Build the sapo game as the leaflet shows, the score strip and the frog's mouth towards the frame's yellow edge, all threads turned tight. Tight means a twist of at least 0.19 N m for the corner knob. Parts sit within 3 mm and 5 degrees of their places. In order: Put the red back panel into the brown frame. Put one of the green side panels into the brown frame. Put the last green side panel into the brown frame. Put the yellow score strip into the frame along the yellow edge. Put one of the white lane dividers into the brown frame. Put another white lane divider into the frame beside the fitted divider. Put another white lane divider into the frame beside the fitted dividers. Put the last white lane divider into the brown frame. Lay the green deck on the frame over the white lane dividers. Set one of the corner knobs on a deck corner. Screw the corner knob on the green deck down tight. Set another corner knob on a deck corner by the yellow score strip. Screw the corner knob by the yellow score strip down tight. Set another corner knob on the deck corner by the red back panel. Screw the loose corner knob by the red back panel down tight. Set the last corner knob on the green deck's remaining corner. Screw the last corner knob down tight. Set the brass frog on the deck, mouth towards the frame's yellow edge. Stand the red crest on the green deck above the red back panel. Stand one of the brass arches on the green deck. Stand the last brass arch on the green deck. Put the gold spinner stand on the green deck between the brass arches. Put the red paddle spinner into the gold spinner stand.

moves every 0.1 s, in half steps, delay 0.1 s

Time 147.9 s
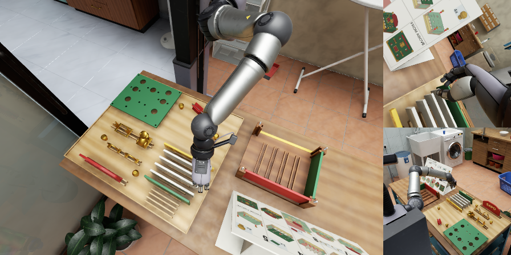C561 R501651287500600500485500401016t512525605i520553606m505553606r491534555e546576362

R354516490499552502500e433548457
R374524494499544502500e437548463
R410536495499532502500e449542472
R447536499e465534480
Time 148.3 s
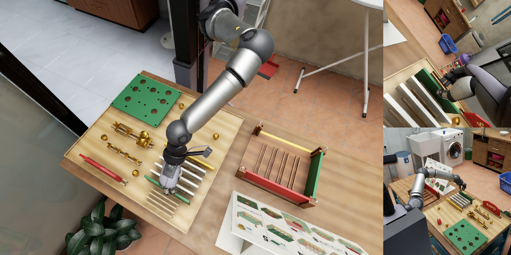C561 R479654285500600501459501409016t512525605i520553606m505553606r491534555e536583355

R476526501500510500500
hold
hold
hold
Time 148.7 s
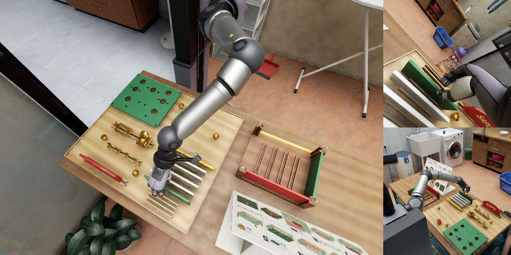C561 R472659285500600501451501413016t512525605i520553606m505553606r491534555e532587353

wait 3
R502498501
hold
R503500499
R502500501
hold
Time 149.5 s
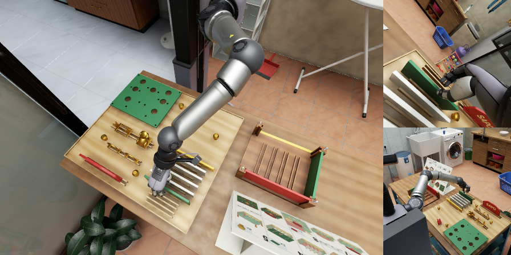C561 R472659285500600501451501413016t512525605i520553606m505553606r491534555e532587353

hold
R501514503
R502530501
R502544501
R502544501
